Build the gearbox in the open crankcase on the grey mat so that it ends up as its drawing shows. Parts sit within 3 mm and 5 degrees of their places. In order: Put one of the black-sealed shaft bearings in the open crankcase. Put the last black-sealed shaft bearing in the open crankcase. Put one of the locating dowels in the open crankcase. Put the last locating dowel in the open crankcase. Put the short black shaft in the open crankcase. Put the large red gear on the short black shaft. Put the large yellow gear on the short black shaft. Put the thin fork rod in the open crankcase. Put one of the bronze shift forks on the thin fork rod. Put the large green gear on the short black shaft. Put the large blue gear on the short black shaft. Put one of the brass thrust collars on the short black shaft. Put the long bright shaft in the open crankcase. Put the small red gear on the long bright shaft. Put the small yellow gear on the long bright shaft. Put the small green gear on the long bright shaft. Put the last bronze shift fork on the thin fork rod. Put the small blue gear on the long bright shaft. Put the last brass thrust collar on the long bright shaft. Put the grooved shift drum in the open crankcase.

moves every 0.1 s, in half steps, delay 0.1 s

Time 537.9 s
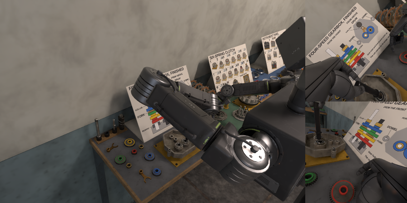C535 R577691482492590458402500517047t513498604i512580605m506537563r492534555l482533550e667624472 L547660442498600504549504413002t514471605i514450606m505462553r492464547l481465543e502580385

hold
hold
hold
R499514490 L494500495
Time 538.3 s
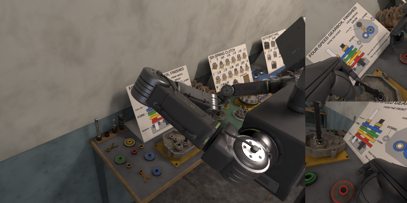C535 R577691482493590458402500517047t513498604i512580605m506537563r492534555l482533550e667624472 L546660442498600504549504413002t514471605i514450606m505462553r492464547l481465543e502581385

R498530482 L490502497
R496542476 L492504497
R496542476 L496506498
R498536480 L498508496
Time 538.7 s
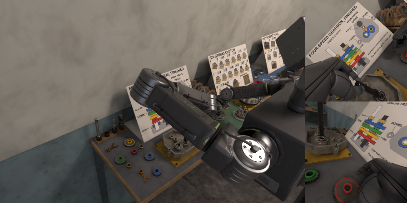C535 R577696480493590458402500517047t513498604i512580605m506537563r492534555l482533550e667626471 L545660442498600504549504413002t514471605i514450606m505462553r492464547l481465543e501581385

R499526486 L500508496
R499514490 L500510496
L500510496
L500508496
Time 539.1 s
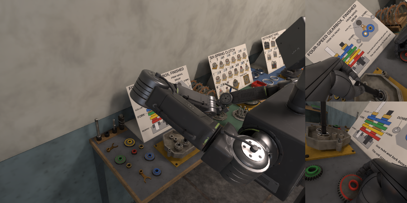C535 R576700478493590458402500517047t513498604i512580605m506537563r492534555l482533550e666629471 L545662442498600504549504413002t514471605i514450606m505462553r492464547l481465543e501582385

hold
Rt500501500
hold
R500500498502500500500
hold
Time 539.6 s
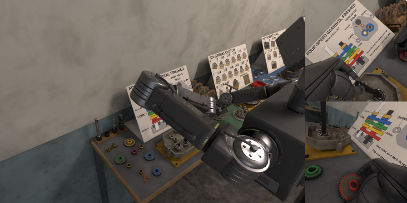C535 R576700478493590458402500517048t513498604i512580605m506537563r492534555l482533550e665629471 L545663442498600504549504413002t514471605i514450606m505462553r492464547l481465543e501583385

hold
L500502500500500502500
L502508500498500502500
Rt499502501 L502514500
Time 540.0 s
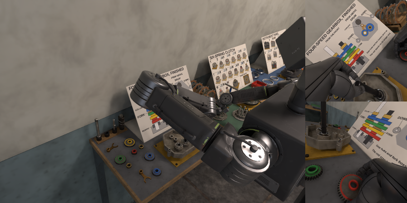C535 R576700478493591459402500517048t513498604i513580605m506537563r492534555l482533550e665629471 L545664442497600503549504413002t514471605i514450606m505462553r492464547l481465543e501583385

L502520498
L500522498
L500520498
Rt499503500i500497500m500500499 L500512498e505506507
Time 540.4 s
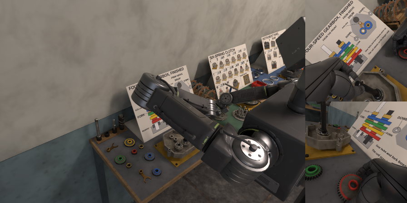C535 R576700478493591459402500517047t513499605i513580605m506537563r492534555l482533550e665629471 L546667442497600502549504413002t514471605i514450606m505462553r492464547l481465543e502586387

Rt499504500i500496500m500500497r500500498l500500498
hold
Rt499505500i500496500m500500497r500500497l500500498
Rt499503500i500499500m500500498l500500498 L498498496
Rt499505500i500496500l500500499 L498500496t501488496i501512496
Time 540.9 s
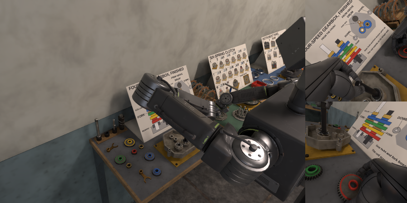C535 R576700478493591459402500517044t513500605i513577605m506537560r492534553l482533548e666629471 L546669443497600503549504413002t514471605i514450606m505462553r492464547l481465543e503586388

R498498496500502500500t499510500i500491500 L498498498t500496499i500504499
R500498496500504500500t500516500i501485500m500500498r500501498l500501499 L500496498t500501500i500499500
Rt500515500i501486500m500500497r500500498l500501498 Lt500501500i500499500
Rt500516499i501485499r500500498 L496496496t500502500i500498500
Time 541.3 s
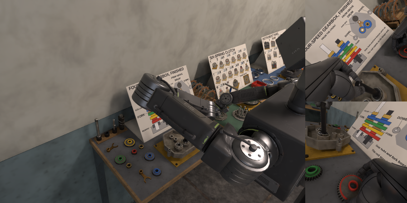C535 R576700478493591459402500518038t513504605i513573605m506537558r492534552l482533547e666629471 L546669443497600503549504413004t514472605i514449606m505462553r492464547l481465543e502586388

Rm500500498r500500498l500501498 L479496492502502498500t500502500i500498500
Ri501485499m500500498r500500498 L455500488503504494500t500505499i500495499m500500501r500501501l500500501
Rm500500498l500501498 L423510483505506488500t499510499i499490499m500499503l500500502
L398524478506506482500t499514500i499486500m500500505r500502505l500501503
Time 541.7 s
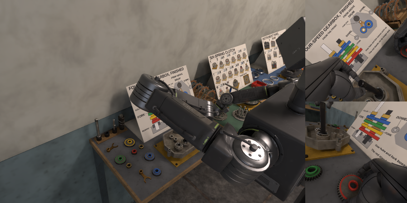C535 R577700478492591459402500519037t513505605i513573605m506537555r492534549l482535544e666629471 L543668442498600503548504413008t514475605i514446606m505462553r492464547l481465543e500586384

Rm500501498r500501499 L380532477508506481500t499517500i499483500m500500505r500501503l501502505e425538380
L373538478508508479500t500516500i500484500m500500505r500501506l501501503e432554371
L373540484510508479500t500511500m500501504l500500502e449558383
L374540494510508479500i500495500m500501503r500500504l500500501e467546406
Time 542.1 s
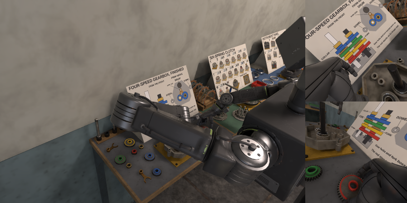C535 R576700478492591459402500519038t513505605i513573605m506538553r492535548l482535543e666628471 L524673439509599507545502411035t513492605i513428606m505462559r492466551l482466547e487592365

Rt501516499r499501499 L375540504508508481500m500501502r500500502l500500501e482534438
R500498498 L380540513508508481500e491524467
R498490496e496498502 L402532517505506484500l501501502e499516494
R497482494e500492502 L426522515505504488500e503506510
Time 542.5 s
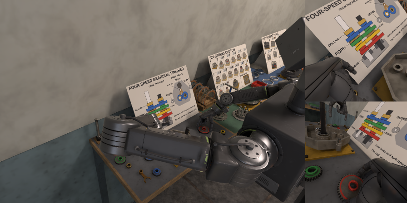C535 R576700478492591459402500519038t513505605i513573605m506538552r491536547l482535543e666629471 L503681439522597510540500408043t513498605i513423606m505463562r492466555l482466548e483598352

R495474491e500494504 L449516513505504492500e506496523
R497472492e502490504 L457512512505502492500e509488533
R497470492e502494502 L457512512503502492500e509494533
R489462487e499484506 L448514517505502492500e502544504
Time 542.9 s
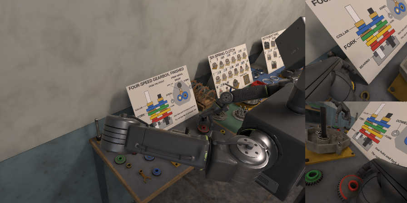C535 R576697477492591459402500519038t513505605i513573605m506538552r491536547l482535543e667627471 L492685442529595512538500407043t513498605i513423606m505463562r492466555l482467550e483598355

R478448474 L436520520505504492500
R467436463 L426524519505504488500
R458422452t502515499 L426524513505506488500
R453410445 L437522510505504488500
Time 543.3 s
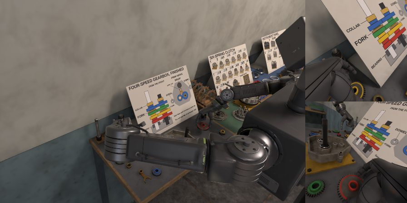C535 R573689473492591459402500519038t513505605i513573605m506538552r491536547l482535543e667624472 L481688446534593513536500407043t513498605i513423606m505463562r492466555l482467550e484610354

R451400441 L459514506505504492500
R449396439
R446402435498498502500 L496502500
R440410428
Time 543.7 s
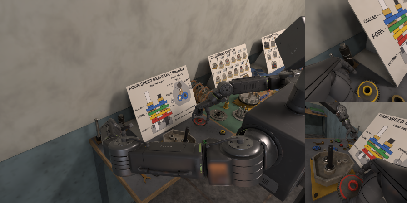C535 R564673464492591459402500519038t513505605i513573605m506538552r491536547l482535543e664620474 L473691448540591514533500406043t513498605i513423606m505463562r492466555l482467550e486621356

R435434422e430494520
R430460415500498500500e416502518
R435488424
R450506437
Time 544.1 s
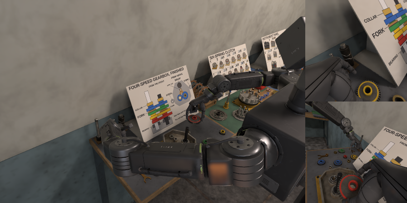C535 R553661451492591459402500518038t513505605i513573605m506538552r491536547l482535543e653618478 L473691448540591514533500406043t513498605i513423606m505463562r492466555l482467550e487622356

R470510461
hold
hold
R502500498
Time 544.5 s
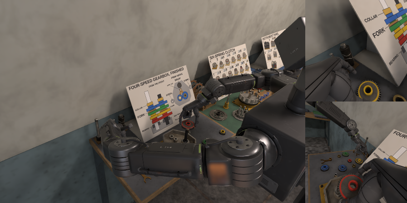C535 R546662443493591459402500518038t513505605i513573605m506538552r491536547l482535543e645621478 L472691448540591514533500406043t513498605i513423606m505463562r492466555l482467550e486622356

hold
hold
hold
hold
L504496498
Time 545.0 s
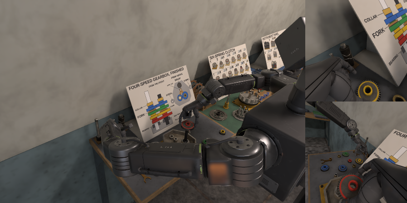C535 R546663443493591459402500518038t513505605i513573605m506538552r491536547l482535543e644621478 L473691448540591514533500406043t513498605i513423606m505463562r492466555l482467550e486622356

hold
hold
hold
R502502498 L506514497
R500506498 L513530495
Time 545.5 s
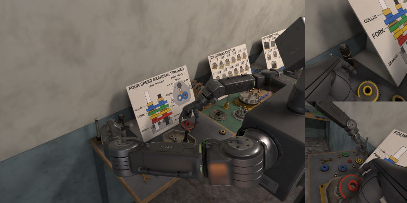C535 R546663443493591459402500518038t513505605i513573605m506538552r491536547l482535543e644621478 L473691448540591514533500406043t513498605i513423606m505463562r492466555l482467550e486621356

R500510498 L518542498
R500514498 L518542500500498500500
R502522498 L516534501
R504532498 L514524501
